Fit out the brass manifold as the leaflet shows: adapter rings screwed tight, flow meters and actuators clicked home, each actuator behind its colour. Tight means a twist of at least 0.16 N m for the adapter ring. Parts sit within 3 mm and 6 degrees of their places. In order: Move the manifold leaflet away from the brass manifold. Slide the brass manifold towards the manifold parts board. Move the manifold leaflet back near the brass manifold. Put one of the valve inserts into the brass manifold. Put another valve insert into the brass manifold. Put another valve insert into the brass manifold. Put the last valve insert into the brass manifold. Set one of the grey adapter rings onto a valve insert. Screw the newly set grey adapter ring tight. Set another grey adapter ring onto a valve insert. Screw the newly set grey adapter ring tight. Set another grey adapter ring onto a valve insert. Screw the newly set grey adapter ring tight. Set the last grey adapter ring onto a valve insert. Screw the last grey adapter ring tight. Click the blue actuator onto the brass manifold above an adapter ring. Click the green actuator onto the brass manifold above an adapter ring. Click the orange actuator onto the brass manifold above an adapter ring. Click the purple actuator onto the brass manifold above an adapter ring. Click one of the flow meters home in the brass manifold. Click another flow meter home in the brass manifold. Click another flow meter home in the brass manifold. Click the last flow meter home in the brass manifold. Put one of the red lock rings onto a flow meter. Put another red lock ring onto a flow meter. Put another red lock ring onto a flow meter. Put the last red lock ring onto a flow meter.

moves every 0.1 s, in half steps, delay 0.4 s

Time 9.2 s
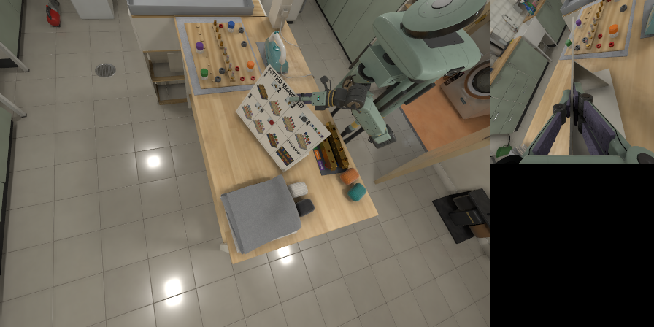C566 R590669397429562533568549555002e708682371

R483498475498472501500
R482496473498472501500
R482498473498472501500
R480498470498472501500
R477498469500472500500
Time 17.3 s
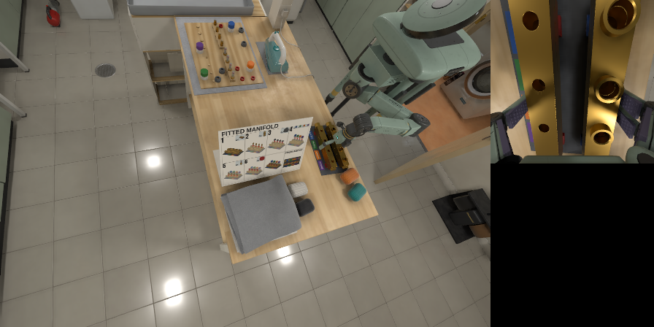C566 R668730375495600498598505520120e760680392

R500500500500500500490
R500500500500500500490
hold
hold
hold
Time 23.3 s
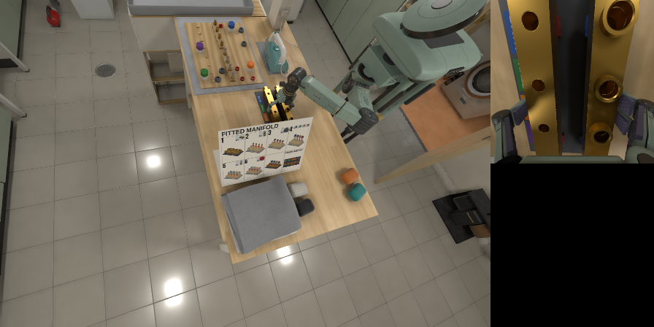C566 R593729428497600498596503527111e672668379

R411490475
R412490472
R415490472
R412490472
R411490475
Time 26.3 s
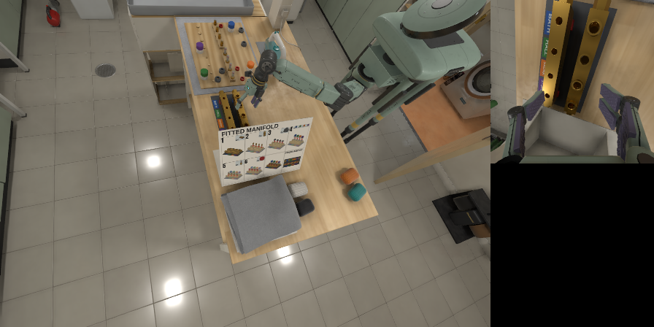C566 R545699408482597486583523551087e641661403

R541442471496456534490e552498470
R541442456497458535500
R542440444500460536500
R540444430501462538500e566506469
R536450421500464540500e555532464
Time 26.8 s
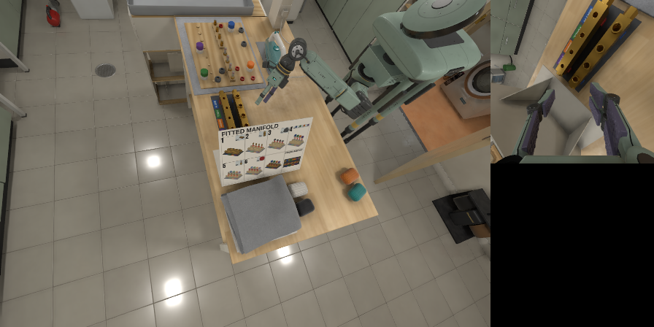C566 R558680402464588470549545575059e658657391

R528462412502466539500e551538464
R523470408504468538500e552532470
R517478420503474534500
R510488443502482528500
R504494469501490516500
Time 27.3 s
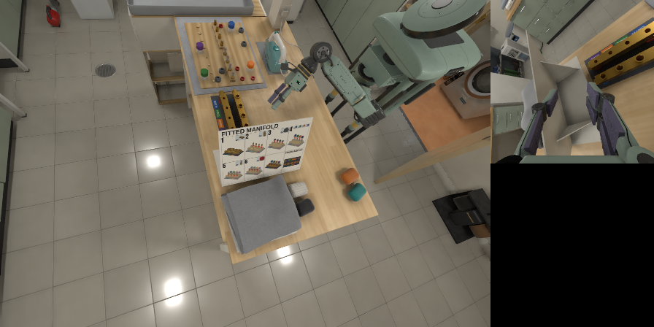C566 R568666386449573455503554584050e674659383

R501498487
hold
hold
R484510487500498500478
R470522472
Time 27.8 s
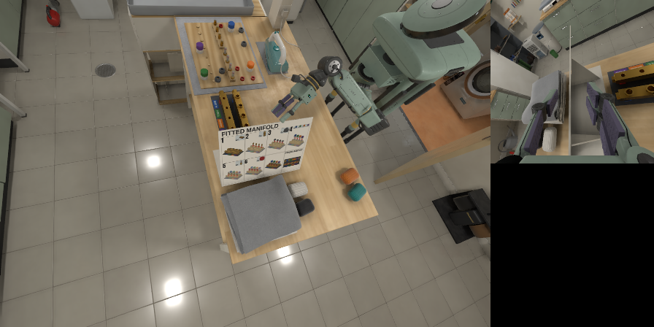C566 R571662370441562448477549584050e683665377

R464530467
R467530472
R471530474
R471532474
R474530474
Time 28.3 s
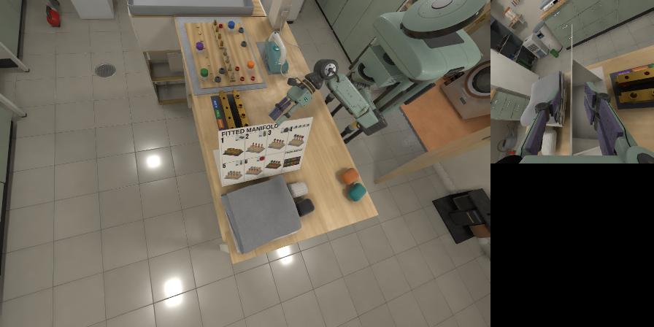C566 R567665367442562447476549584039e681666377

R480522480
R490514488
hold
R500500500
R501498502500500500472
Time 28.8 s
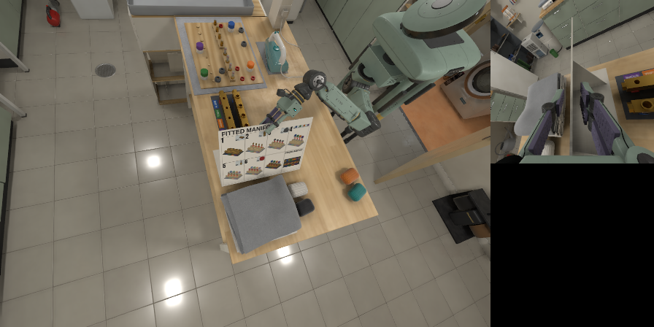C566 R559672360442562447476549584028e677670377

hold
hold
hold
hold
hold
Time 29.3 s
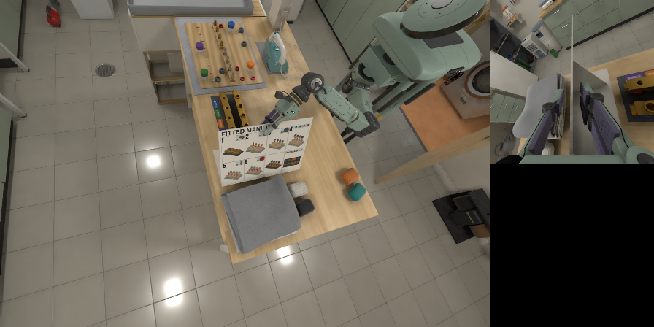C566 R559674359442562447476549584026e676671377

hold
hold
hold
hold
R500500500
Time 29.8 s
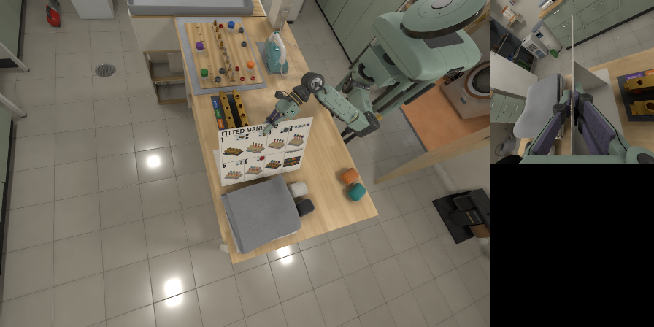C566 R559674359442562447476549584003e676671377

R500490500
R503480501
R523476509
R548484514498500501500
R567490518
R574492521
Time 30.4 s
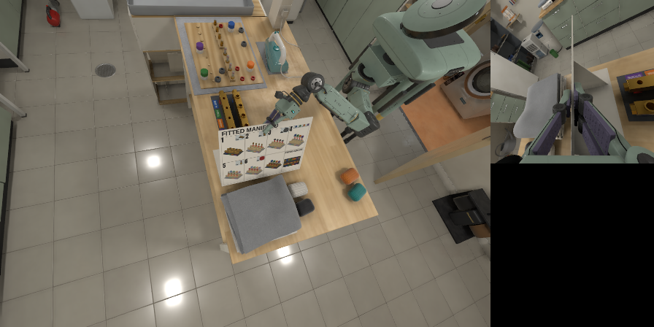C566 R559673359442562447476549584002e676671377

R581494525
R589494525e572510489
R595496528
R598498529
R596500530
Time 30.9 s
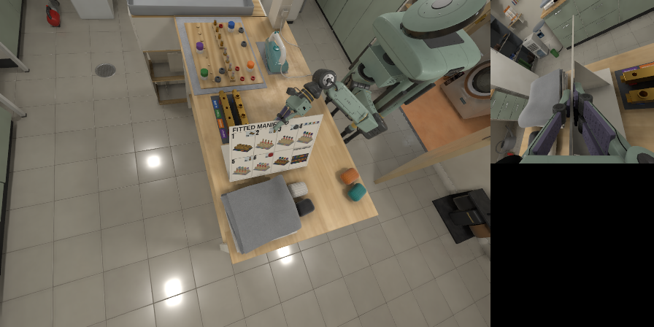C566 R571670363441562447475548584002e686670375

R596500530
R595500528
R598498529
R597498532499502498500
R597498534499504498500
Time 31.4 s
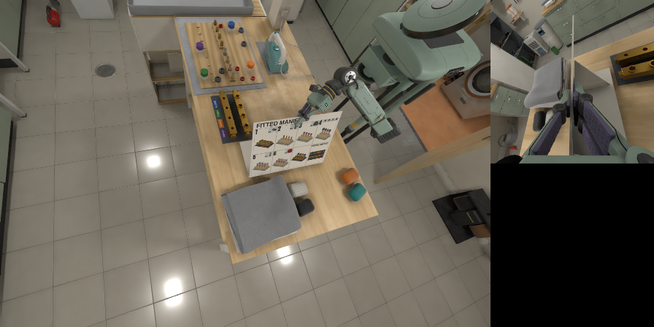C566 R595669370441562447475548584002e706672373

R589500537499510498500e566542509
R581500540500518500500e563550511
R556498537500524500500
R530496531500528500500
R510498527499530498500
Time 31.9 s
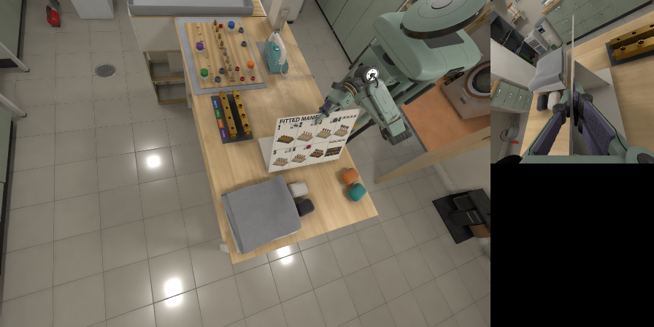C566 R619669377441562448477549584002e725677375

R503500522500530500500
R496498519498528501500
R493498519498528501500
R492498517499530498500
R491498515500530500500
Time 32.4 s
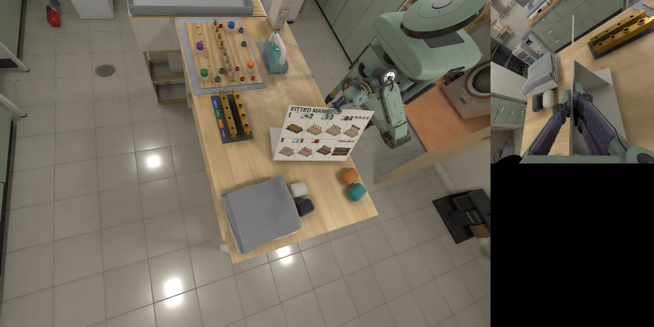C566 R632669386431562462495548587002e735689376

R488498515500528500500
R488500515498528501500
R487500513497528499500
R487500513498528501500
R484498513500528500500
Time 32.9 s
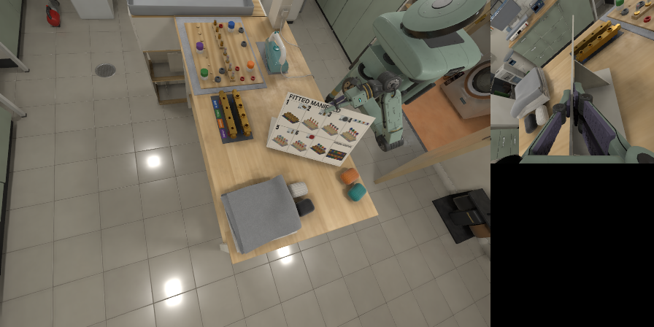C566 R630669390424562481518548586002e733697375

R484498513500528500500
R482498512500530500500
R482500512498528501500
R481500510498528501500
R481498510498528501500
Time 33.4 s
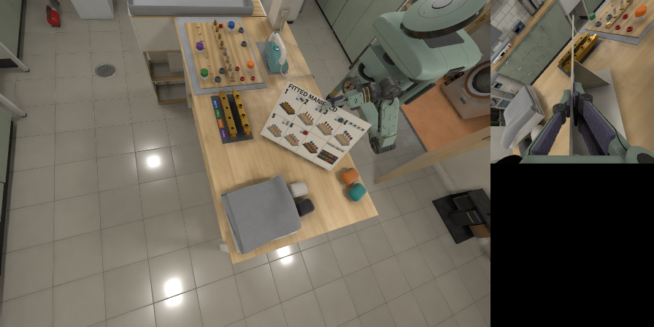C566 R627669394421562501539549578002e727702373

R478498510500528500500
R474498512500528500500
R473500510500528500500
R472498511498530501500
R468498509498530501500
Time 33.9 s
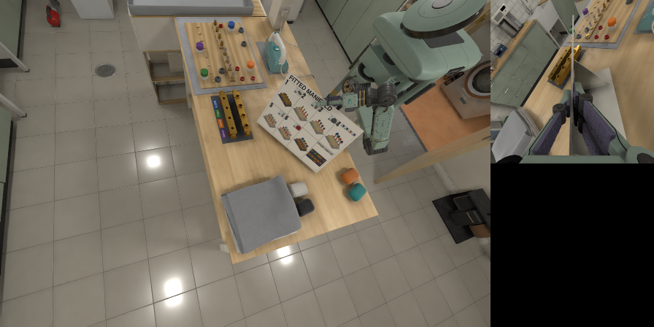C566 R622669397424562521558549565002e718706371

R464498511498528501500
R460500512500526500500
R452500515500526500500
R442500514499526503500
R435502514499524503500
